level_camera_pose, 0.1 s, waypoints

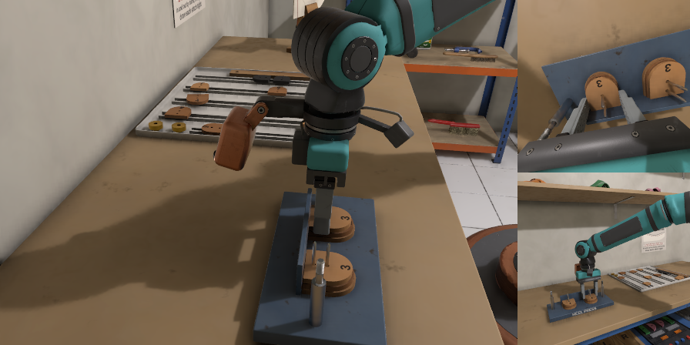R 90 365 549, 0 100 0, -16 0 -99, 53. Camera 1213, 0 48 87, 100 -1 0
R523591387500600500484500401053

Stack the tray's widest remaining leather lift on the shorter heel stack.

R523592387500600500484500401059
